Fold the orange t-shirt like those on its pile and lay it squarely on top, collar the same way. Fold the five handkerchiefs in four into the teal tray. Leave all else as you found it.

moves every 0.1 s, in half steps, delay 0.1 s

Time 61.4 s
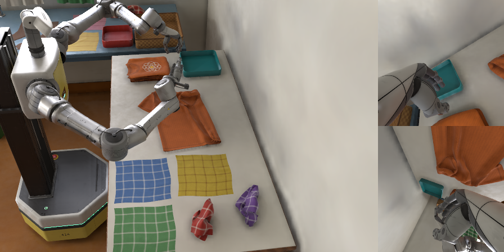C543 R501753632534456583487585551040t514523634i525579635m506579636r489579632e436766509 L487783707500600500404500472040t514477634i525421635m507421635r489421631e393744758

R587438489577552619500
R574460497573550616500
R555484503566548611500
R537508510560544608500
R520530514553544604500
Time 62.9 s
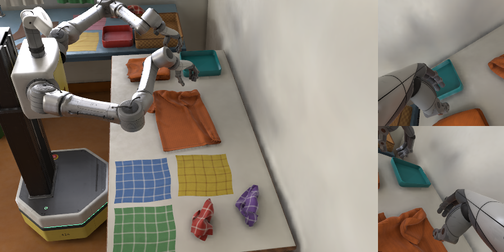C543 R505784638514599501577488562040t514523634i525579635m506579636r489579632e450755538 L487783708500600500404500472040t514477634i525421635m507421635r489421631e393743758

R472520505499516522500
R484510502499508512500
R494502499501502506500
R498498498
hold
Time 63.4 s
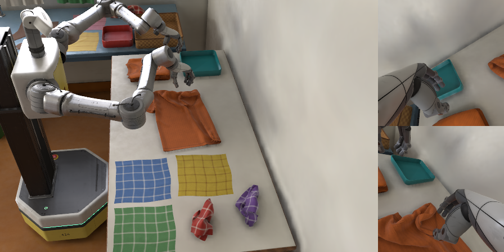C543 R500788640499600500584500554040t514523634i525579635m506579636r489579632e451755542 L487783708500600500404500472040t514477634i525421635m507421635r489421631e393743758

R498498498
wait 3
R500500496
hold
R500498496
hold
hold
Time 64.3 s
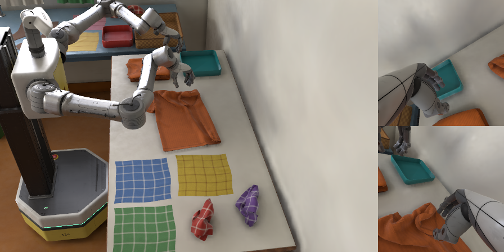C543 R500788639500600500584500554040t514523634i525579635m506579636r489579632e451755542 L487783708500600500404500472040t514477634i525421635m507421635r489421631e393743758

R497508508
R496518519500496498500
R497530525500492498500
R495538529500492500500
R495542527500492500500
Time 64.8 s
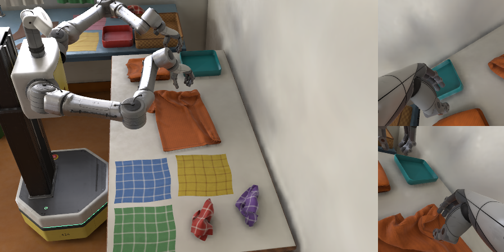C543 R500794644500600500582500557040t514523634i525579635m506579636r489579632e451757545 L487783708500600500404500472040t514477634i525421635m506421635r489421631e393743758

R497542523502492500500
R498544516502492500500
R497546510500492498500
R497546506501494496500
R496548502503498496500
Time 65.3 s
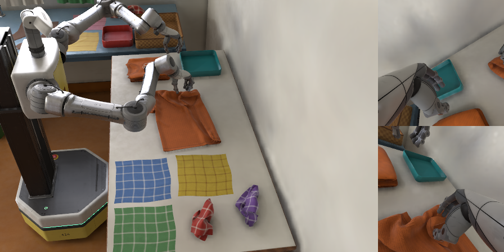C543 R500806649501600500578500563040t514523634i525579635m506579636r489579632e451765549 L487783708500600500404500472040t514477634i525421635m507421635r489421631e393743758

R496540500504500498500
R496528499504500498500e498518498
R498514498
hold
hold
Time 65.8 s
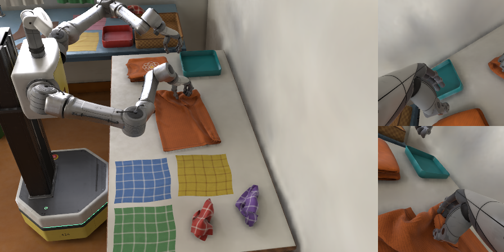C543 R499814650503600502577497564040t514523634i525579635m506579636r489579632e450771548 L487783708500600500404500472040t514477634i525421635m506421635r489421631e393744758

hold
Rt500503500i500497500m500496500r500496500
Rt501504500i500495500m500494500r500495500
Rr500495500
Rt501504500i500495500m500494500r500494500
Ri500495500m500494500r500494500
Rt500503500i500495500m500494500r500494500
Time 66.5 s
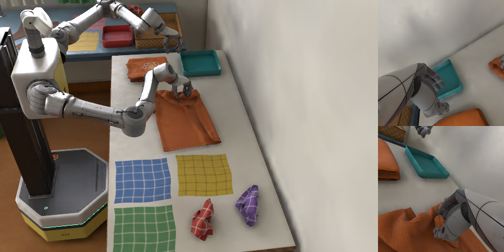C543 R499814650503600502577497564030t515527634i525573635m506572636r489573632e450771548 L487783708500600500404500472040t514477634i525421635m507421635r489421631e393744758

Rt501503500i500495500m500494499r500494500
Rt501504500i500495500m500494499r500494500
Ri500495500m500495500r500494500
Rt501504500i500495500m500496500r500494500
Rt501504500i500495500m500496500r500494500
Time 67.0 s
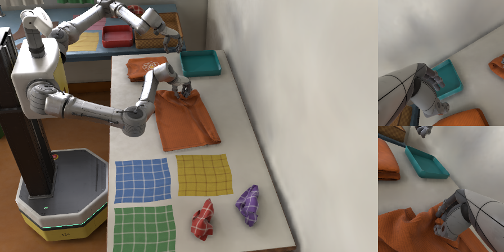C543 R499814650503600502577497563016t515532634i525565635m506563635r489563632e450771548 L487783708500600500404500472040t514477634i525421635m506421635r489421631e393744758

Ri500495500m500495500r500494500
Rt501504500i500494500m500495500r500494500
Rt501504500i500494500m500495500r500494500
Ri500494500m500495500
Rt501504501i500494499m500495500r500497499
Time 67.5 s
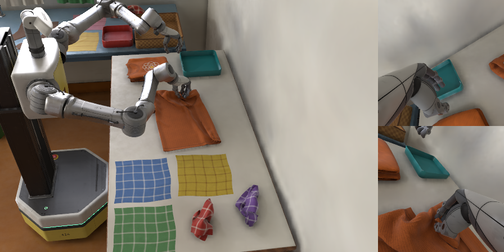C543 R499814650503600502577497564003t516537634i525557636m506556636r489553632e450771548 L487783708500600500404500472040t514477634i525421635m507421635r489421631e393744758

Rt501505500m500495499
Rt501506500i499496499m500496499
Rt501505499m500498499
Rt503522492i496488495m499492496
Rt505539482i494479490m499487493
Rt507549472i492473485m498483490
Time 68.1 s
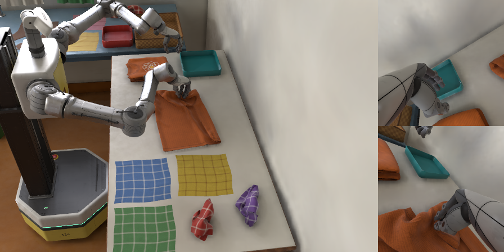C543 R499814650503600502577497564000t516538635i525553635m506554637r489551631e450771548 L487783708500600500404500472040t514477634i525421635m507421635r489421631e393744758

Rt507549472
Rt507549472
Rt507548472
Rt507548472
Rt507548472
Rt507548472
Rt507548472
Rt507548472
Rt507548472
Rt507548472
Rt507548472
Rt507548472
Rt507548472
Rt507548472
Rt507548472
Rt507548472
Rt507548472
Rt507548472
Rt507548472
R500494498t507548472 L498498496500504500500
R502484498500502500500t507548472 L497500492500510500500
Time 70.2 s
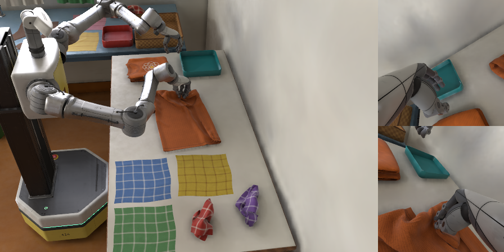C543 R499814650503600502577497564000t517539635i525553635m508554637r489551631e450771548 L487783708500600500404500472040t514477634i525421635m506421635r489421631e393744758

R504472498502504498500t507548472 L494504487500516500500
R506462499502504498500t507548472 L492506483500522500500
R508458501502504498500t507548472 L492508481500526500500
R508460501502504498500t507548472 L494508483500526500500
R512462501502504500500t507548472 L494508483500526500500
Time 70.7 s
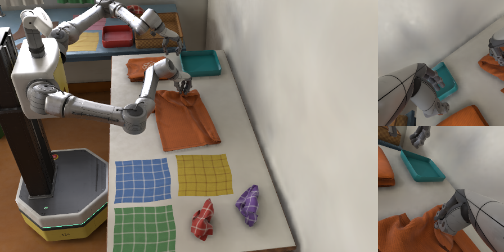C543 R501807650504600503579495561000t517539635i525553635m508554637r489551631e451767548 L486785704500600500401500488040t514477634i525421635m507421635r489421631e392745759

R514462502502504500500t507548472 L494506481500528498500
R514464502502506498500t507548472 L493506479500528500500
R514466500501506496500t507548472 L492508481500526500500
R516466500503506494500t507548472 L494508481500526500500
R518468502503506494500t507548472 L494508481500526500500
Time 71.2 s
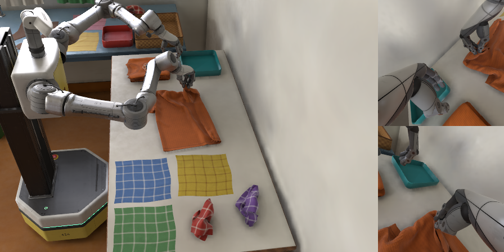C543 R505798651506600504582493557000t517539635i525553635m508554637r489551631e452763551 L485788700500600500401500514040t514477634i525421635m507421635r489421631e390746760

R523470503503508494500t507548472 L494508481498526500500
R525470503505508493500t507548472 L494508481498528500500
R525470503505506493500t507548472 L492508481500528500500
R527472503503506494500t507548472 L492506481500526500500
R531474502503508494500t507548472e502486520 L494506481500526500500
